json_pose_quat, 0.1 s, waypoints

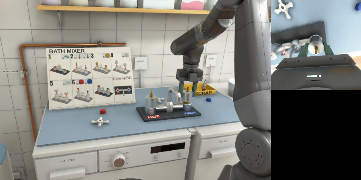R 422 -323 97, 0 0 -100, -72 -70 0, 50. Base. Camera 71 589 471, 54 -76 -36, -81 -59 3
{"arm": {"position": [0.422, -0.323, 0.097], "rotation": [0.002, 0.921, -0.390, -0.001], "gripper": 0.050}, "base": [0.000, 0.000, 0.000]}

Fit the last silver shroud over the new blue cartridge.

{"arm": {"position": [0.422, -0.323, 0.096], "gripper": 0.040}}
